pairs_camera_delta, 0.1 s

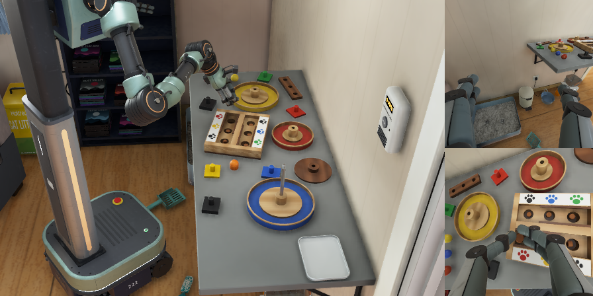R 38 -178 1945, 49 58 66, -3 76 -65, 6, tips 0 -13 145, 12 6 146, -12 15 146. L -337 -572 2418, 93 37 8, -20 67 -71, 126, tips 0 75 145, 12 -74 147, -12 -74 147. Base. Camera 1213, 0 -78 -63

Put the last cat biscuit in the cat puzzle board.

R: position x=+0 y=+1 z=-1 rotation rx=+0.1 ry=+0.0 rz=+0.0 grip=-3 thumb thumb_x=+0 thumb_y=+2 thumb_z=-1 index index_x=+0 index_y=+1 index_z=+0 middle middle_x=+0 middle_y=-2 middle_z=-1 | L: position x=+0 y=+0 z=-2 rotation rx=+0.2 ry=+0.0 rz=-0.1 | base forward=+1 left=+1 turn_left=-0.1
